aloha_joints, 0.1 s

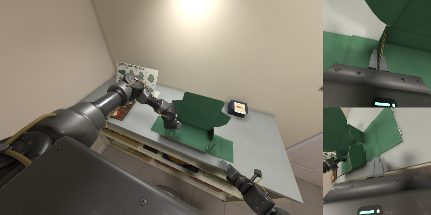R joints 42 54 -111 116 34 -33 -83, 439 -219 895, 71 42 -57, 0 -81 -59, 0. L joints 77 15 -123 90 -42 -44 -21, 581 132 878, 55 0 -83, 0 -100 0, 2. Torso joints 878. Base. Camera 119 32 1573, 61 28 -74, 42 -91 0
[1.353, 0.260, -2.149, 1.575, -0.731, -0.767, -0.365, 0.02, 0.741, 0.947, -1.937, 2.028, 0.601, -0.578, -1.442, 0.00, 0.878, 0.000, 0.000, 0.000]

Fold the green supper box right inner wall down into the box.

[1.343, 0.259, -2.157, 1.549, -0.708, -0.738, -0.390, 0.00, 0.746, 0.946, -1.936, 2.023, 0.591, -0.578, -1.432, 0.00, 0.878, 0.000, 0.000, 0.000]
